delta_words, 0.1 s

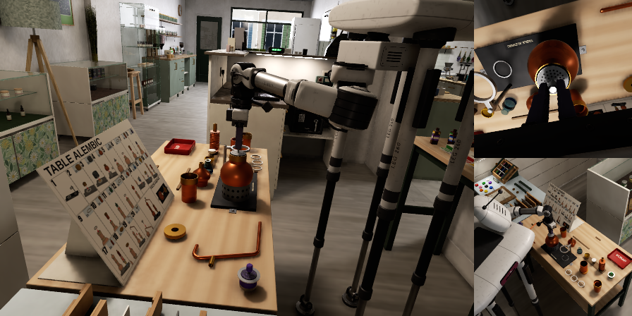R 25 309 957, 0 100 0, -7 0 -100, 13. Base. Camera 511, 2 35 94, 100 -6 0

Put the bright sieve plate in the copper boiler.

R down 10 close 4 B500500500
